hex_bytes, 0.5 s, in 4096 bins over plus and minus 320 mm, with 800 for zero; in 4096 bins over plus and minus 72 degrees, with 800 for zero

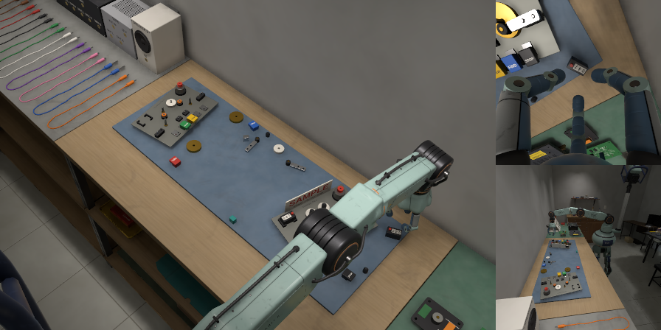R 425 1130 764, 0 100 8, 95 3 -32, 41, tips 0 -28 146, 25 14 146, -25 14 146. Base. Camera 2085, 1 77 64, 100 -2 0

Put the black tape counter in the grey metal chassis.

7E37D79447F38037FFCA880080E7FD7EA7F47FA81B7F37F9800800800
